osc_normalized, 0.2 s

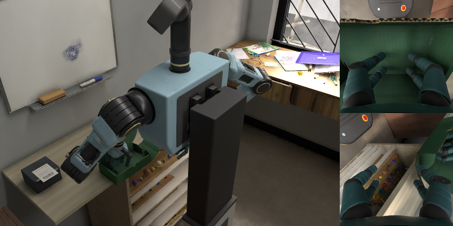R 246 -190 868, 40 55 -73, 43 59 69, 80, tips 19 -48 131, 19 48 131, -19 48 131, -19 -48 131. L 359 45 868, 5 0 -100, 4 100 0, 44, tips 19 30 131, 19 -30 131, -19 -30 131, -19 30 131. Base. Camera -526 713 1865, 55 -63 -55, -76 -65 0

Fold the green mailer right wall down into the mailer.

[0.038, 0.005, 0.047, -0.024, 0.015, 0.203, -0.09, 0.000, 0.036, 0.001, 0.000, -0.030, 0.001, 0.000, -0.031, 0.000, 0.000, 0.024, 0.001, 0.000, 0.000, 0.000, 0.000, 0.000, 0.000, 0.02, 0.000, 0.000, 0.000, 0.000, 0.000, 0.000, 0.000, 0.000, 0.000, 0.000, 0.000, 0.000, 0.000, 0.000, 0.000]
